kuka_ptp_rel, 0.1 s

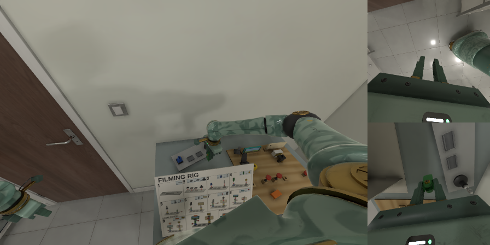R joints 60 56 -93 93 91 -75 -25, 399 -337 995, -1 -1 -100, 100 -3 -1, 24. L joints 43 50 -59 64 92 -84 -7, 456 447 979, 1 -1 -100, -64 -77 0, 22. Torso joints 561. Base. Camera 93 -35 1606, 68 -31 -67, -41 -91 0

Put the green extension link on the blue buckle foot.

R: PTP_REL {A1 0.69, A2 -4.73, A3 0.24, A4 -3.55, A5 0.52, A6 -1.44, A7 0.46}
R: GRIP(0.0)
